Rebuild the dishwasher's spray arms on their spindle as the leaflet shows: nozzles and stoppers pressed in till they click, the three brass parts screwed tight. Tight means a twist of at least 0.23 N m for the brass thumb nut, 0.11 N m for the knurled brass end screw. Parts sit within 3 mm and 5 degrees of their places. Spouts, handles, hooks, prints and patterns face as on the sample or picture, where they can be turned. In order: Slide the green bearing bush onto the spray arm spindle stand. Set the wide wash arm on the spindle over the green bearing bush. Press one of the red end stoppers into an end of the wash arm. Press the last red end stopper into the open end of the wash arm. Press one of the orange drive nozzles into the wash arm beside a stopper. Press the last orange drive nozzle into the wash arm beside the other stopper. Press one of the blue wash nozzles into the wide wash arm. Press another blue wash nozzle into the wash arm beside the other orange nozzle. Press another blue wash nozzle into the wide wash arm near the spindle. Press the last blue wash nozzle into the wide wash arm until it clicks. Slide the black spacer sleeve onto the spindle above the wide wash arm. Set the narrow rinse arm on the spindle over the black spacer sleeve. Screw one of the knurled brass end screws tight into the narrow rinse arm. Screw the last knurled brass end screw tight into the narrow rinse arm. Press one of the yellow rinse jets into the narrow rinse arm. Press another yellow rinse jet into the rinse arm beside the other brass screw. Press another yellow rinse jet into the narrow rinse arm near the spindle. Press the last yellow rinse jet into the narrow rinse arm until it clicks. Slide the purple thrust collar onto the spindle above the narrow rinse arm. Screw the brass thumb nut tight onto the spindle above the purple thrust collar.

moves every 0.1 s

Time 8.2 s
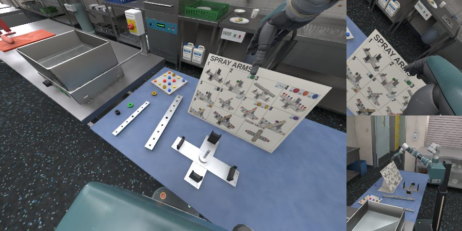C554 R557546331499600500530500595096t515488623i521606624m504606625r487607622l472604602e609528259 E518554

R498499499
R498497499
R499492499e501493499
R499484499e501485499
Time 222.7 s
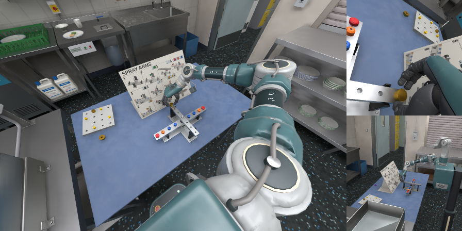C555 R495636365500600499404500472028t515526624i523568625m506569625r491540565l479539559e576560326 E465554

R499500499500462500500
R499499498500460500500e465504518
R499499498501461500500
R500499498501467500500
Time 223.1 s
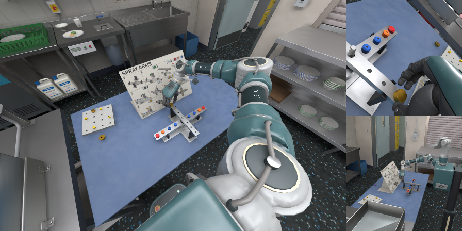C555 R496636365500600499428499430030t515525624i524569625m506570625r490540566l479539559e564561332 E465554

R500500498500476500500t500501500i500497500m500497500
Rt500507500i500492500m500491500
Rt500504500i500496500m500497500
R501499498500502500500t501508498i499496499m500496498r500500499l500500499
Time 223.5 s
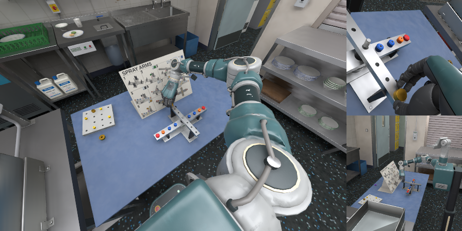C555 R496636365500600499451499413021t515528624i524564626m507564626r490540566l479539559e559562334 E465554

Rt502518494i498492497m499492496r500500497l500500498
R500499499500503500500t503525491i498488496m499487495l501500497
R499499499500505499500r500500497
R499499498501516499500t503523491i499488496m500488495r500500497l501501497
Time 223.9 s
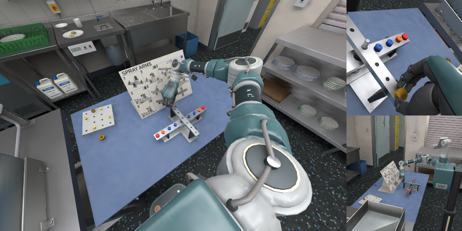C555 R496636365501600498447499415015t515532623i523562625m506563625r491540563l479539557e560562334 E465554

R500499498501527500500t503525490i498487496m500487494
R500499498500530501500t505527489m499486494r499500497l500500498
R500499498500527501500r499500497l500500498
R499499499500520500500t509527489l500500498
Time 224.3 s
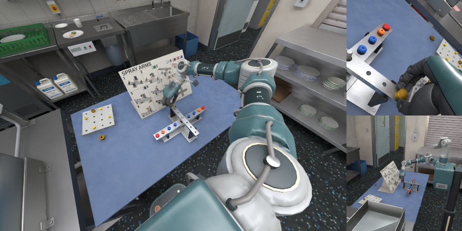C555 R496636365500600499419499441014t509533623i524560624m506564625r490540559l479540554e569561330 E465554

R499499499500515500500
R498499499500512500500t512527489i498490496m500485493r500501498l500501498
R499499499501512500500
R499498499501511500500t515526489m500484493
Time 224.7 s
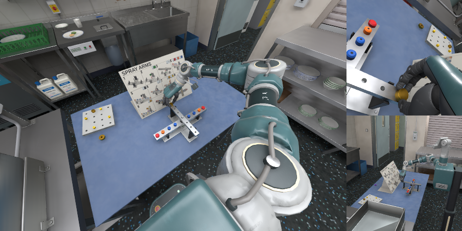C555 R495636364500600498410500456013t508533622i524559624m506564625r490540557l479540552e573561328 E465554

R499498500501510500500
R499499500500509500500t517527489r500502499l500501499
R499499500500508501500
hold
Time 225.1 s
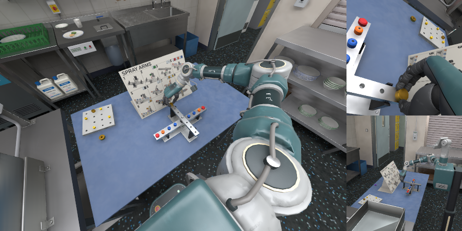C555 R495636365500600498405500469013t507534622i524558624m507564625r490542556l478541551e576560326 E465554

Rt519527489m498483492
hold
Rt521527488i497491496
Rt515521492i498493497m499487494
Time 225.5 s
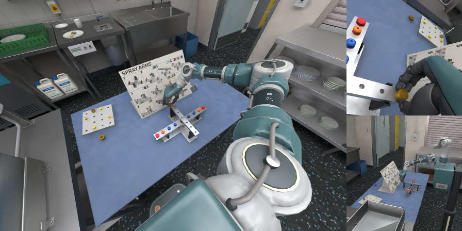C555 R496636365500600498405499469012t507534622i525559624m505564625r490542556l478542550e576560326 E465554

R498498500t506507498i499497499m500496498
Rt500499500i499500500m501501500
Rt500498500i499501500m501502500
R499498499t500498500i499501500m501502500
Rt500499500i500501500m500503501
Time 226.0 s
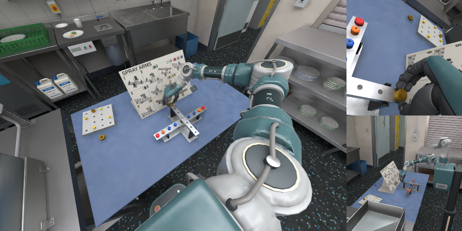C555 R495636365500600499405499470018t506530623i525561625m506566625r490542556l478542550e576560326 E465554

Rt502495500i500506500m500505500r500499502l500499501
Rt506492501i500509500r500497503l501497503
Rt507494502i499508501r500498506l500499504
Rl500499503
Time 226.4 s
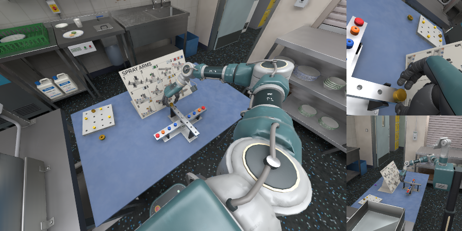C555 R495635365499600499404499470031t511524623i524569625m506570625r490540559l478539553e576560326 E465554

Rt503500501r500500503l501500505
Rt502500500r500500502
Rr500500502l501500504
Rr500500502l500500502
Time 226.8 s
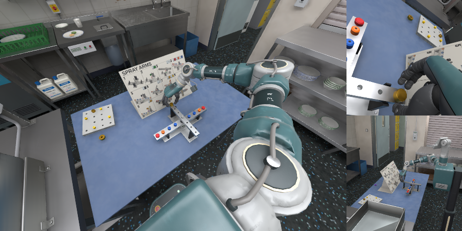C555 R495635365500600499405499470032t514523624i524571626m506571625r490540563l479539558e576560326 E465554

R499495499r500500502
R499491499r500500502
R500485498
R500483498
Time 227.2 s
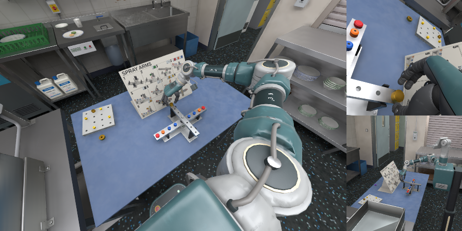C555 R495632365500600499405499470033t515523624i524571626m506571625r490540566l479539559e577559325 E465554

R497485497500496500500
R493491495500490499500
R489495493500485499500e484498510
R486497491500482500500e481498511
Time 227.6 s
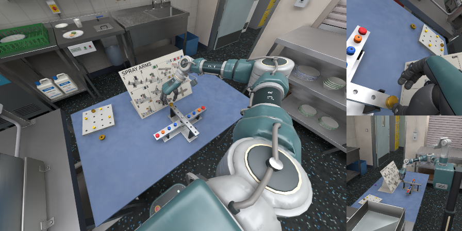C555 R494628364500600499408500462033t515523624i524571626m506571625r490540566l479539559e574558328 E465554

R486497489500481500500
R486498489500480500500
R486499489500480500500
R485499489500480500500
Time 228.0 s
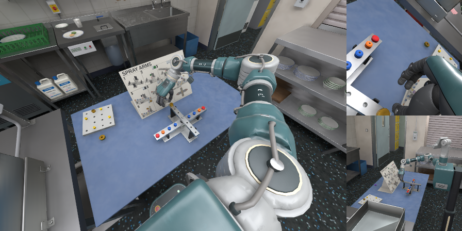C555 R488628360500600499424500435033t515523624i524571626m506571625r490540566l479539559e566559332 E465554

R485499489500481500500
R486500489500481500500
R486500490500480500500
R485500490500480500500
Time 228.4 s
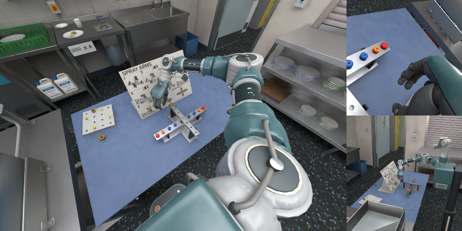C555 R482628356500600499446499416033t515523624i524571626m506571625r490540566l479539559e557560335 E465554

R485500490500481500500
R485501490500481500500
R485501491501480500500
R485501491501480500500
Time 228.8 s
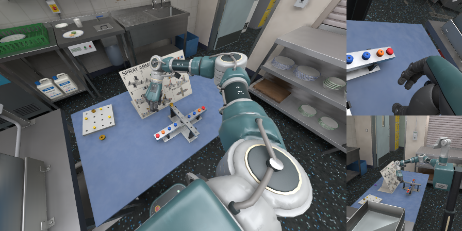C555 R477628353500600499468499405033t515523624i524571626m506571625r490540566l479539559e546561338 E465554

R485501491500481500500
R484501491500481500500
R484502492500481499500
R484502492500480499500
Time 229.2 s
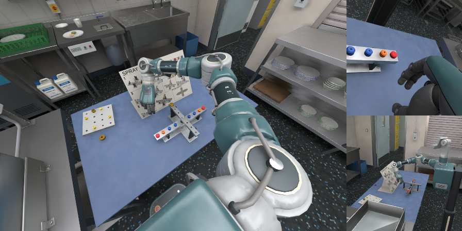C555 R470629350501600499499499400033t515523624i524571626m506571625r490540566l479539559e535562339 E465554

R485502492500480500500
R485502493500480500500
R485502493501481500500e471497498
R484502493501481500500e471498497
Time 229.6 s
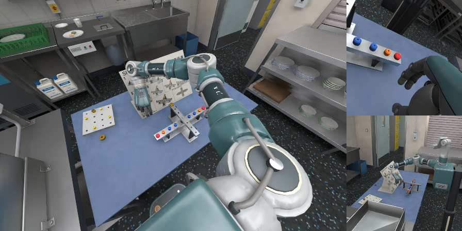C555 R463631347501600499528499404033t515523624i524571626m506571625r490540566l479539559e523562338 E465554

R483501493500481500500
R483502494500480500500
R484502495500480500500
R484503494500481500500
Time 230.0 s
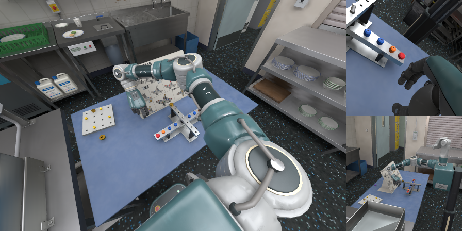C555 R457631345501600499554499416033t515523624i524571626m506571625r490540566l479539559e512561336 E465554

R484503494500481500500
R484503495501480500500
R484503496501480500500
R483503496500481500500e474496488
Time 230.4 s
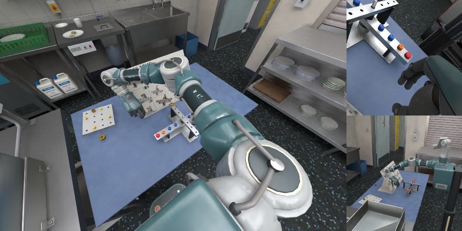C555 R450633344501600500575499434033t515523624i524571626m506571625r490540566l479539559e501562333 E465554

R484503496500481500500e473492488
R483502497501480500500
R484503498501480500500
R484503498500481500500
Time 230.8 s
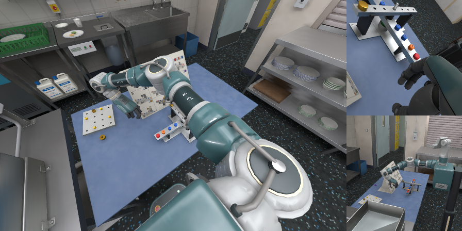C555 R444635343501600500589499455033t515523624i524571626m506571625r490540566l479539559e491560328 E465554

R484504498500481500500
R484504499500480500500
R484503499501480500500
R484503499501481500500
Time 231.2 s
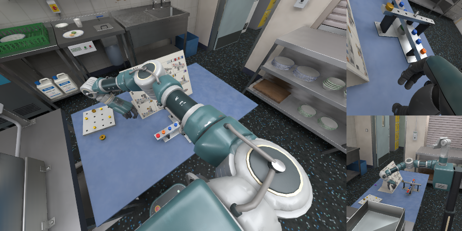C555 R437637344501600500599499485033t515523624i524571626m506571625r490540566l479539559e483561324 E465554

R484503500500481500500
R484504501500480500500
R484504502500480500500e490511490
R486504502501482500500e493513492
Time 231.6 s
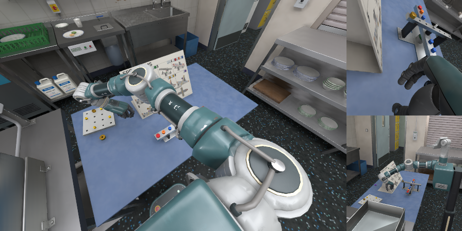C555 R430638345501600499599499513033t515523624i524571626m506571625r490540566l479539559e478562319 E465554

R491502501501489500500e496509494
R497500499e498504497
R500500498500499500500
hold
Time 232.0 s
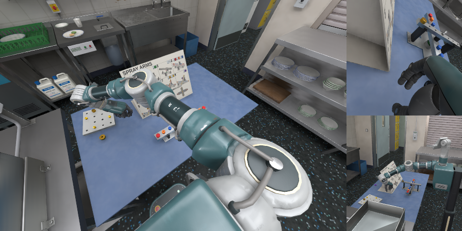C555 R427639345501600500597499524033t515523624i524571626m506571625r490540566l479539559e477565318 E465554

hold
R494501500500493501500e497506497
R488503503500485500500e497511494
R486505504500480500500e494513493
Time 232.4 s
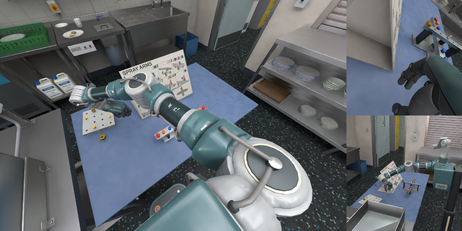C555 R425639346500600500594500533033t515523624i524571626m506571625r490540566l479539559e477566318 E465554

R486504504500480500500e496513494
R486503505500480500500e497512494
R486505505501480500500e498511495
R486504507501480500500e500508496
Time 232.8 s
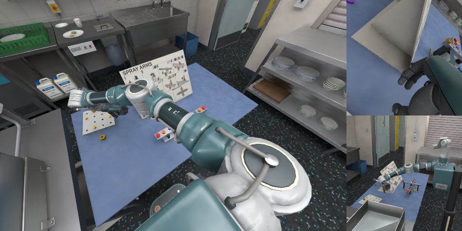C555 R419641349501600499581500559033t515523624i524571626m506571625r490540566l479539559e476571316 E465554

R487504507500481501500e500507498
R487504508500481501500e501505499
R488503509500481500500e502505499
R489503508501481500500e502507500
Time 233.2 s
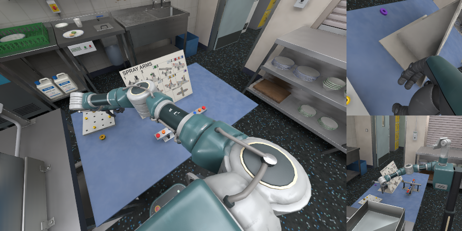C555 R413643352500600499561500579033t515523624i524571626m506571625r490540566l479539559e477573316 E465554

R490503508501482500500e503503501
R492502507500486501500
R495501505500490501500
hold
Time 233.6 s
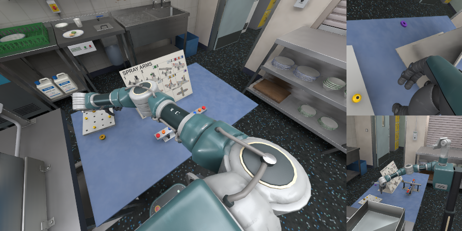C555 R410644356500600499545501589033t515523624i524571626m506571625r490540566l479539559e478574317 E465554

hold
R500499499
hold
hold
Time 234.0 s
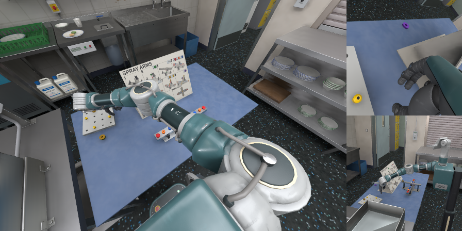C555 R409644356500600500542501591033t515523624i524571626m506571625r490540566l479539559e478574317 E465554

B501499501
B504496509
B510490525
B518483543
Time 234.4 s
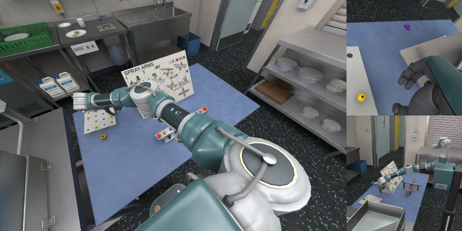C555 R409644357500600500542500591033t515523624i524571626m506571625r490540566l479539559e478574318 E465554

B525478558
B529475566
B530474569
B529474566
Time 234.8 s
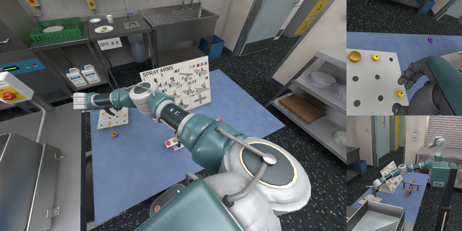C555 R409645356500600499542501591033t515523624i524571626m506571625r490540566l479539559e478574317 E465554

B525478557
B519483544
B511490527
hold
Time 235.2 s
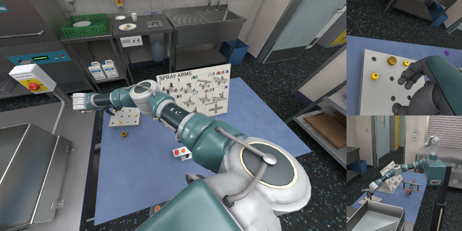C555 R409644355500600499542501591033t515523624i524571626m506571625r490540566l479539559e478573316 E465554

hold
hold
hold
hold
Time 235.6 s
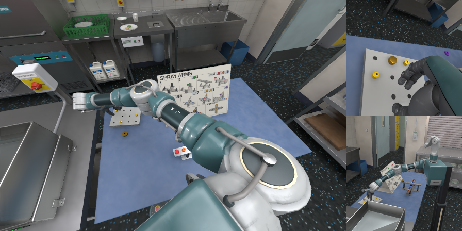C555 R409644356500600500542500591033t515523624i524571626m506571625r490540566l479539559e478574318 E465554

hold
hold
hold
R501498501500497500500t500498500i500502500m500502500
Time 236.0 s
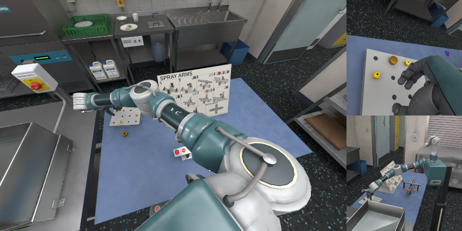C555 R409644356500600499542501591033t515523624i524571626m506571625r490540566l479539559e478574317 E465554

R501498506500494500500
R502501511500490500500
R503504515500487500500
R504505518501484500500
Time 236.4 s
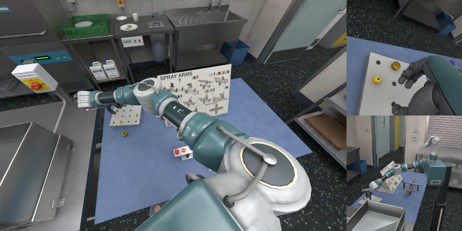C555 R410645361500600499530501595036t514521624i524573626m506572625r490540566l479539559e482573320 E465554

R503505520501483501500
R503504520500482501500
R503504520500482500500
R503503520500482500500
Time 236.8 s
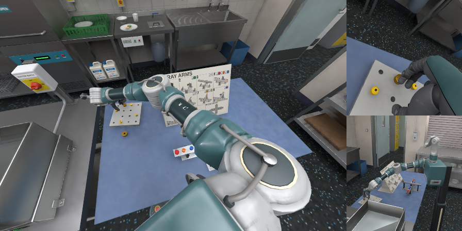C555 R411647369500600499505501600036t515521624i524573626m506573625r490540566l479539559e488573324 E465554

R502502520500483501500
R503501520500484501500
R503501517501485501500
R502501513501488500500
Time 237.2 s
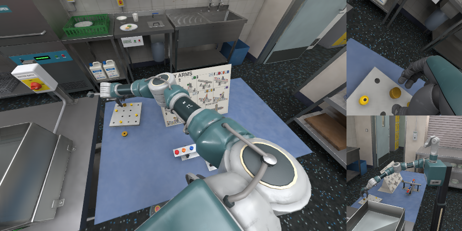C555 R412648378499600499481501598036t515521624i524573626m506573625r490540566l479539559e493573327 E465554

R501501508500492500500
R500500503500496500500
hold
hold
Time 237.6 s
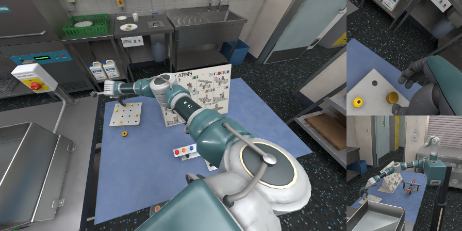C555 R412649380499600499474501596036t515521624i524573626m506573625r490540566l479539559e493574327 E465554

hold
hold
hold
R501498498
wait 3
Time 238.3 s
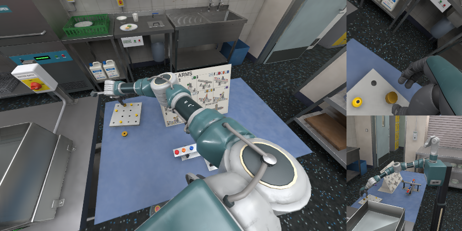C555 R412648381499600499474500597036t515521624i524573626m506573625r490540566l479539559e494574328 E465554

R500507497
R500514497
R500518497
R500515499t500503500i500496500m500497500
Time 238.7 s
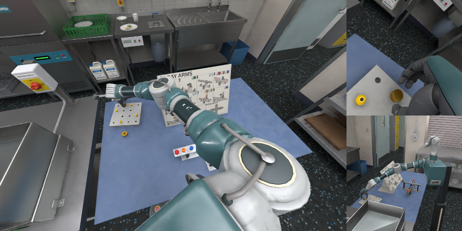C555 R412654380499600499474501597036t515521624i524573626m506572625r490540566l479539559e492576326 E465554

R500510498t500505500i500494500m500495500
R500504498i500494500
Rt500504500i500494500m500495500
Rt500504500i500494500m500495500
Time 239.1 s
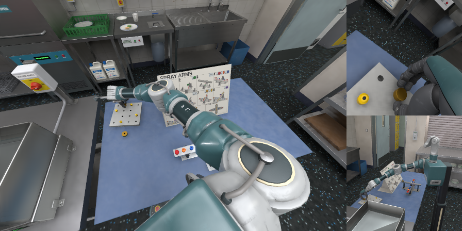C555 R412656380499600499474501597024t515527624i524565626m506566625r490540566l479539559e491578325 E465554

Rt500504500i500494500m500495500
Rt500504500i500494500m500495500
Rt500499500i500498499m500495500
Rm500495500
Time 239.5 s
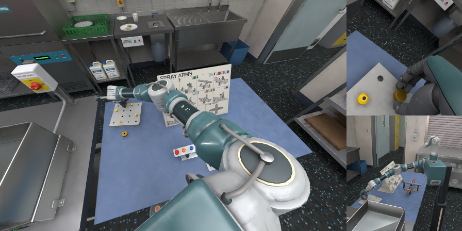C555 R412656380499600499474501597019t514527625i524561626m506561626r490540566l479539559e491578325 E465554

Rt501505499i499496499m500499499
Rt501511498i499494499m500498498r500501498l500500498
Rr500500497
R500496498m500497499l501500497
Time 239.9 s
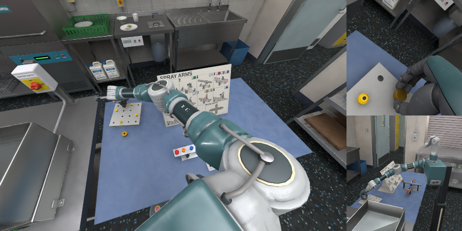C555 R412656380499600499474501597017t515529624i524561626m506562625r490540564l479539558e491578325 E465554

R500492499i499494498m500496499r500500497
R500486499r500500497l501501498
R503482498r500500497l500500498
R511481493500503500500r500500497l500500498
